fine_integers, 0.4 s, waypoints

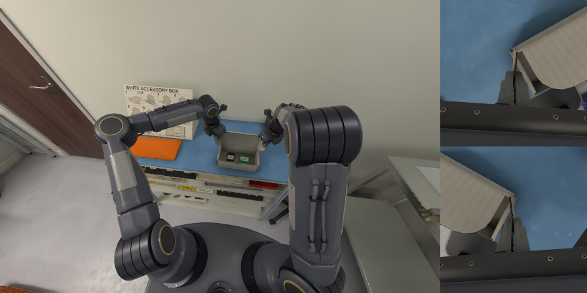R 544 -144 148, 18 10 -98, 52 -85 1, 2. L 553 99 147, 17 -11 -98, -58 -81 -1, 2. Base. Head 8 50. Camera 49 12 703, 63 9 -77, 14 -99 0
54366,-14372,14780,-29616,-8387,-3093,172,55340,9850,14732,29225,-9417,3058,171,0,0,0,1394,8804

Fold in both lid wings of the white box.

54177,-11889,14680,-31290,437,-3309,0,54685,7538,14617,31195,-449,3255,0,6,-1,-4,1393,8800
